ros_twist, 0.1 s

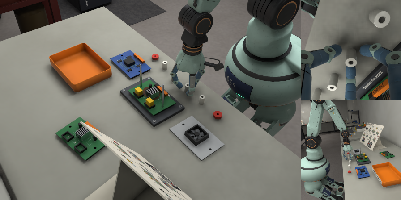R 270 3 22, 1 0 -100, 99 12 1, 34, tips 0 -25 147, 21 13 147, -22 12 146. Base. Camera 751 629 732, -34 -63 -70, -88 48 0

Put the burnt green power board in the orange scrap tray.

twist: {linear: {x: 0.000, y: 0.000, z: 0.000}, angular: {x: 0.00, y: 0.00, z: 0.00}}
gripper: {position: 0.038}
thumb: {thumb_x: 0.000, thumb_y: 0.000, thumb_z: 0.000}
index: {index_x: 0.000, index_y: 0.000, index_z: 0.000}
middle: {middle_x: 0.000, middle_y: 0.000, middle_z: 0.000}
cmd_vel: {linear: {x: 0.000, y: 0.000}, angular: {z: 0.00}}
